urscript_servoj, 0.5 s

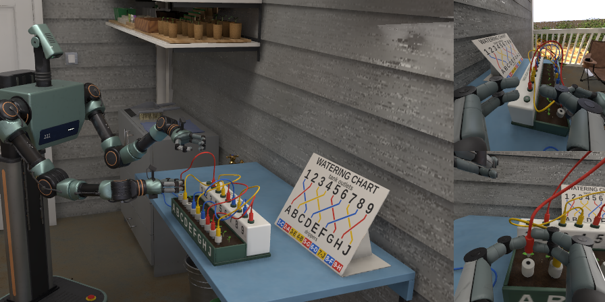R joints 35 -5 66 76 -49 8, 746 -14 131, 64 77 0, 76 -64 10, 6, tips 0 -13 128, 12 10 130, -12 11 130. L joints 34 -8 96 25 -57 60, 741 89 239, 87 -45 -19, -47 -88 -8, 28, tips 0 23 130, 12 -22 130, -12 -22 130. Torso joints 659. Base. Camera 1794 -1699 842, -44 85 -28, 89 46 2
servoj([0.6110, -0.0906, 1.1463, 1.3330, -0.8541, 0.1416]) # right
rq_move(243) # right
set_thumb([0.000, -0.013, 0.128]) # right
set_index([0.012, 0.010, 0.130]) # right
set_middle([-0.012, 0.011, 0.130]) # right
servoj([0.6004, -0.1371, 1.6786, 0.4373, -1.0028, 1.0434]) # left
rq_move(198) # left
set_thumb([0.000, 0.023, 0.130]) # left
set_index([0.012, -0.022, 0.130]) # left
set_middle([-0.012, -0.022, 0.130]) # left
set_torso([0.659])
set_base([0.000, 0.000, 0.0000])

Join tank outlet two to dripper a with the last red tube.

servoj([0.6098, -0.0868, 1.0860, 1.3970, -0.8418, 0.0629]) # right
rq_move(255) # right
set_thumb([0.000, 0.000, 0.121]) # right
set_index([0.012, 0.001, 0.125]) # right
set_middle([-0.012, -0.001, 0.124]) # right
servoj([0.6013, -0.1369, 1.6760, 0.4380, -1.0013, 1.0426]) # left
set_middle([-0.012, -0.022, 0.131]) # left
